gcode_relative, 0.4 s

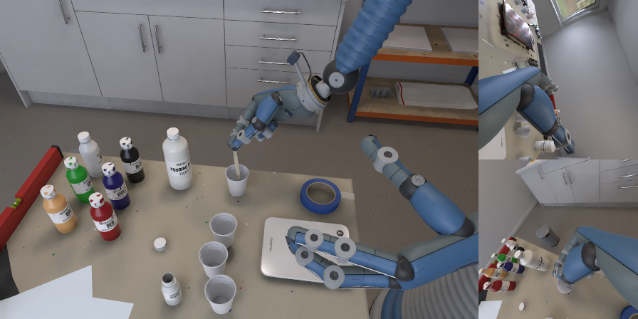R 845 -147 161, 60 55 -58, 37 -83 -41, 0, tips 26 64 198, 30 86 200, 11 71 102, -19 68 90. L 645 212 405, 83 -55 10, -55 -77 32, 154, tips 26 17 196, 37 -167 199, 7 -168 200, -22 -169 194. Camera 748 563 808, 9 -70 -71, -99 -13 0

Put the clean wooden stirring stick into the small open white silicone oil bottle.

T1 G91 G1 X1.4 Y32.4 Z39.7 A-8.2 B-5.4 C12.5 S0.1
